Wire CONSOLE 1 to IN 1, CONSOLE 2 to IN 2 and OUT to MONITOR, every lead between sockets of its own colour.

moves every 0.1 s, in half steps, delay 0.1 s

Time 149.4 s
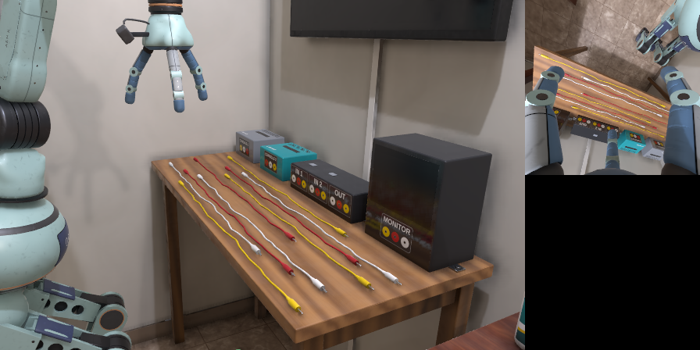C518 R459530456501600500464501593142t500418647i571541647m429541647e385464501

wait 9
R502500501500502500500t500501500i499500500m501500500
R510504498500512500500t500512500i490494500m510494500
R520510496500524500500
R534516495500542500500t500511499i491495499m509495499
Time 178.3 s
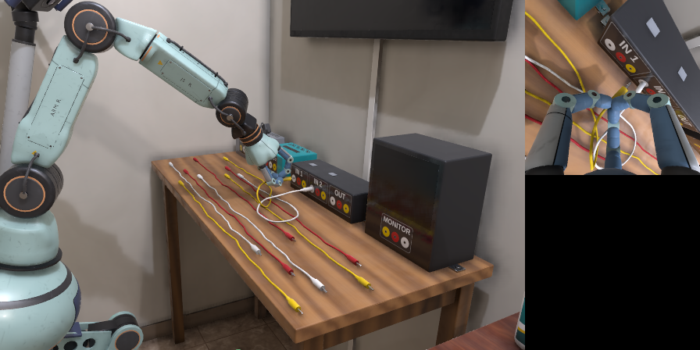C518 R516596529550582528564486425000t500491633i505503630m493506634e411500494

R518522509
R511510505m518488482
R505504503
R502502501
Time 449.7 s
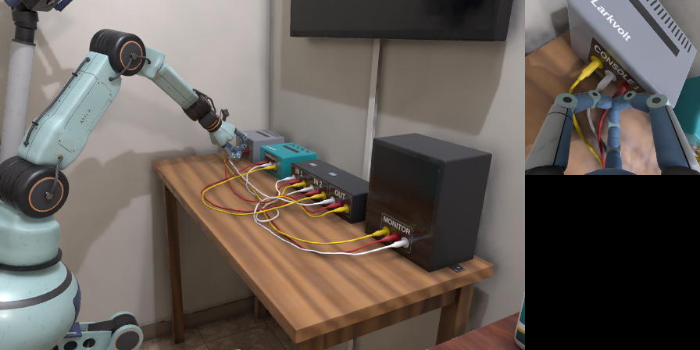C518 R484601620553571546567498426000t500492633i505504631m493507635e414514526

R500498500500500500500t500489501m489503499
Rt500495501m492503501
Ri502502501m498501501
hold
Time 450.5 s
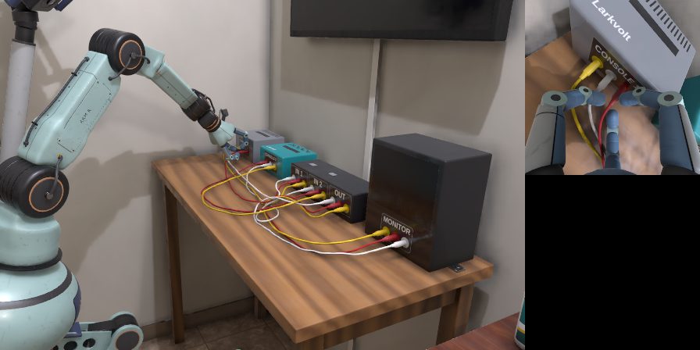C518 R483600620553571546567498426022t500481632i516510633m483510633e413513525

R482488491
R479476489
R471460486
R462444478498500499500
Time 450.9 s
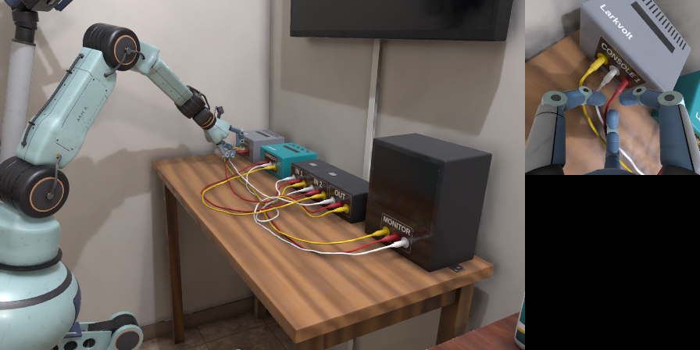C518 R479597618553571546567498426022t500481632i517510633m483510633e411510523

R454436454489496499500
R447438431481494497500
R445442414473492495500
R448448409469490495500
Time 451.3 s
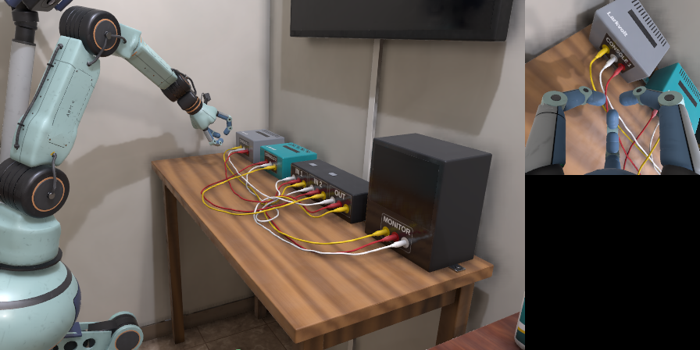C518 R468584606553574542569490429022t500481632i517509633m483510633e404502511

R454454414470490498500
R459462426472492497500
R470472444479494498500
R479482462485496499500
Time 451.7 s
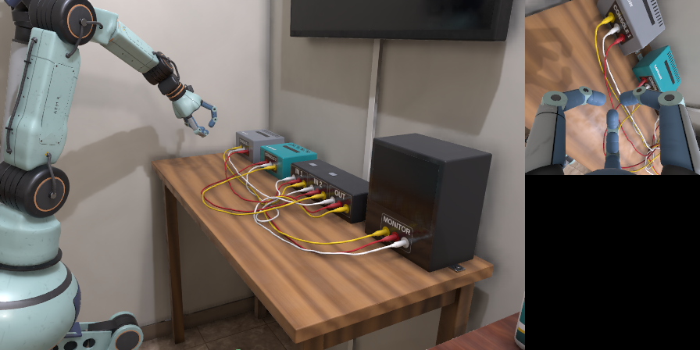C518 R458575588553579530573474437022t500481632i517509633m483510633e396495496

R490490479
hold
R500500500
hold
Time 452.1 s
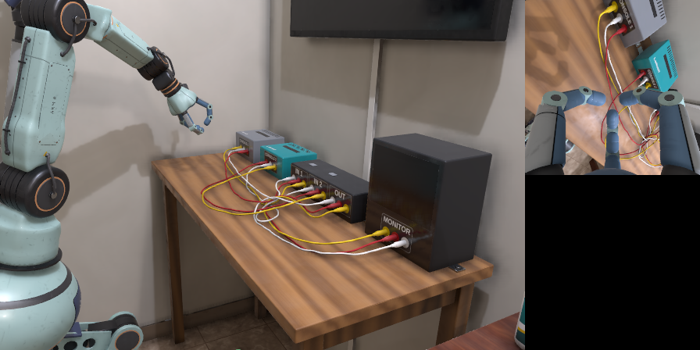C518 R456573585553580527574471439022t500481632i517509633m483510633e394494492

hold
hold
hold
hold
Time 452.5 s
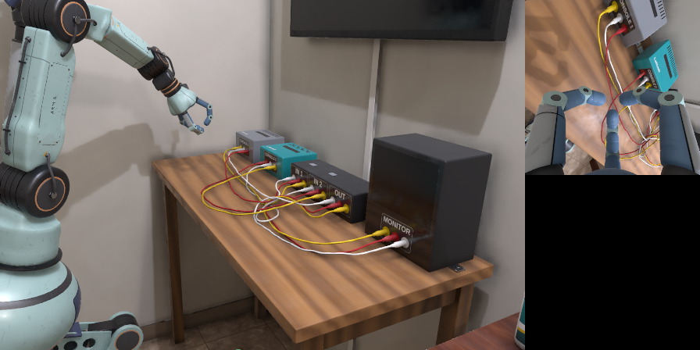C518 R456573585553581526574471439022t500481632i517509633m483510633e394494492

hold
hold
hold
hold
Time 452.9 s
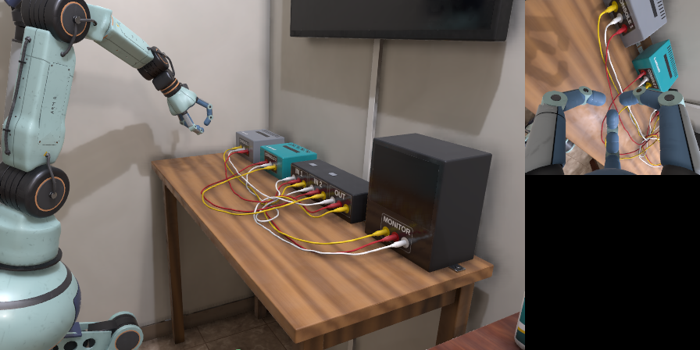C518 R456573585553581526574471439022t500481632i517509633m483510633e394494492

done
